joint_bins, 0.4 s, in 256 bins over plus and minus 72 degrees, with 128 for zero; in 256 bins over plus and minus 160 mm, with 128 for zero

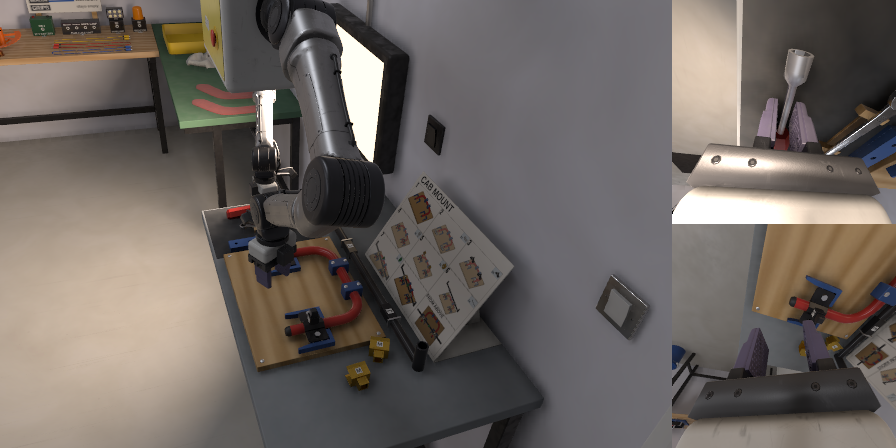R joints -19 72 -84 130 -16 -59 -23, -42 -319 207, 0 1 -100, 87 50 0, 45. L joints 19 39 -113 94 5 -52 -71, 73 214 18, 0 0 -100, 7 -100 0, 18. Torso joints 705. Base. Camera -266 -1189 993, 31 75 -58, 94 -35 6

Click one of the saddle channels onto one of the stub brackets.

128 128 128 128 128 128 128 122 128 128 128 128 128 128 128 70 128 128 128 128
